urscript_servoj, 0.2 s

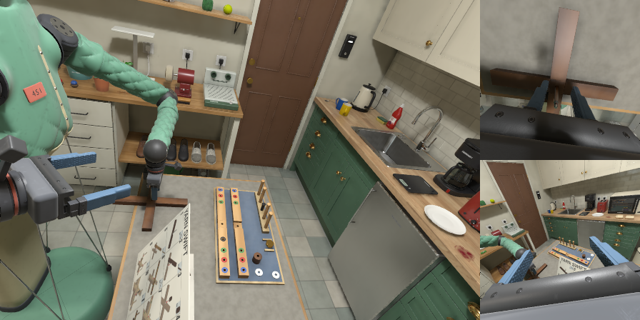R joints -28 52 57 143 -70 53 -22, 463 -418 531, 70 69 -18, 71 -71 5, 110. L joints 52 36 -84 128 -127 95 90, 483 28 67, 4 0 -100, 1 -100 0, 44. Torso joints 847. Camera 613 -803 872, 17 81 -57, 98 -6 21
servoj([-0.4873, 0.9096, 0.9982, 2.5020, -1.2160, 0.9181, -0.3860]) # right
rq_move(0) # right
servoj([0.8998, 0.6254, -1.4690, 2.2373, -2.2213, 1.6543, 1.5642]) # left
rq_move(152) # left
set_torso([0.847])

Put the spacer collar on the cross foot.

servoj([-0.4873, 0.9088, 0.9995, 2.5017, -1.2145, 0.9193, -0.3867]) # right
servoj([0.9516, 0.5811, -1.4578, 2.1581, -2.2206, 1.6369, 1.4523]) # left
